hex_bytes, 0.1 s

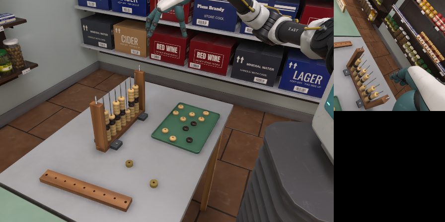R 14 269 852, -2 100 4, -99 -2 -10, 96, tips 15 -12 123, 21 106 124, 4 106 125, -13 107 122, -28 104 102. Base. Camera 650, 3 57 82, 100 -4 0

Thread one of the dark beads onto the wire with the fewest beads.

8A08728CE7B87F375D000800800800800800800800800800800800800800800800800800800
